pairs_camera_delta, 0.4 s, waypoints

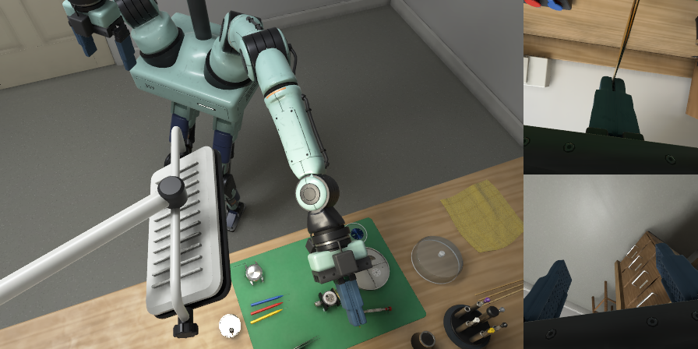R -323 -253 851, 0 57 82, 90 35 -24, 94. L 163 245 691, 28 95 -14, 95 -26 14, 1. Camera 828, 0 -57 -82

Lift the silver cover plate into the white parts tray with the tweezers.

R: position x=+0 y=+0 z=+0 | L: position x=+8 y=+9 z=-1 rotation rx=-4.0 ry=-3.3 rz=-4.0 grip=-1
